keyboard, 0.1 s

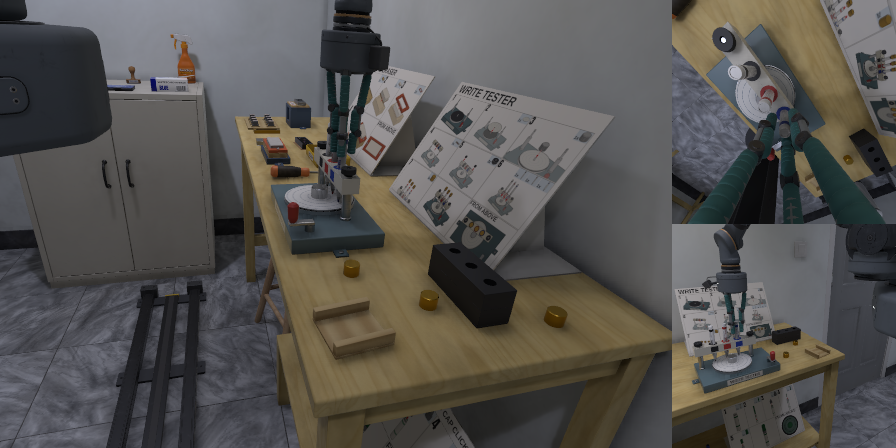R 24 192 764, -1 100 1, 92 1 38, 23. Base. Camera 348, 2 42 91, 100 -6 0

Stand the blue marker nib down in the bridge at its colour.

> r2 z4
